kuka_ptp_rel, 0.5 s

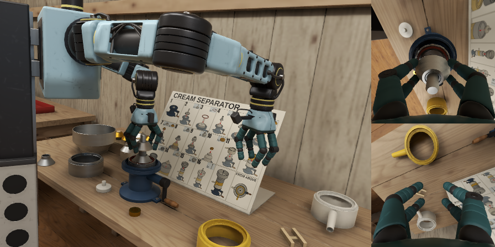R joints 97 77 -105 99 91 -81 -69, 451 -415 230, 0 1 -100, 0 100 1, 37, tips 19 -26 132, 19 27 131, -19 26 131, -19 -25 131. L joints 71 1 -96 108 -110 90 116, 264 -88 173, 0 0 -100, 99 15 0, 53, tips 19 34 131, 19 -35 131, -19 -35 131, -19 35 131. Torso joints 744. Base. Camera -76 -939 473, 49 84 -22, 87 -49 9

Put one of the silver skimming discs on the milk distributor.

L: PTP_REL {A1 -2.10, A2 -0.11, A3 -3.12, A4 -2.21, A5 -2.86, A6 -2.92, A7 -0.84}
L: GRIP(38.3)
